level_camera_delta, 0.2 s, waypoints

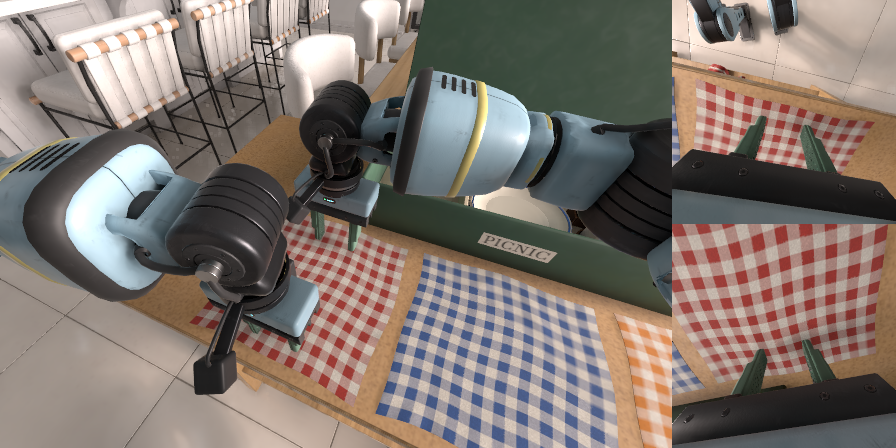R 0 368 302, -1 100 1, -92 -1 40, 50. L -78 366 140, 0 100 0, -92 0 39, 49. Base. Head 0 48. Camera 391, 0 74 67, 100 0 0

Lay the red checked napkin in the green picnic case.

R500507501 L500505500499499500500 B500500500
